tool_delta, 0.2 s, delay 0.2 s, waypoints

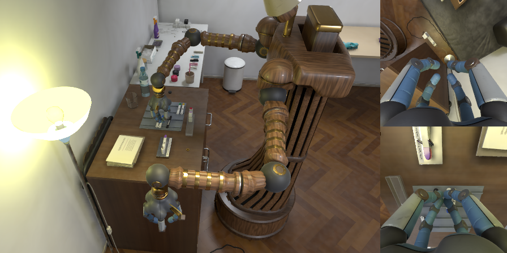R -176 1127 1324, 0 100 -1, -63 1 78, 6, tips 0 -13 178, 13 0 179, 0 12 179, -13 0 178. L -108 1044 601, 0 100 0, 3 0 -100, 33, tips 0 26 179, 26 0 179, 0 -26 178, -27 0 179. Base. Camera 2062, 0 67 74, 100 0 0

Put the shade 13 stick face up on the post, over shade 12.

R471549521501500497495t500502499i496500498m500496498r503500498 L500500499500500500501t500499499i500499500m500500500r500500500 B500500500
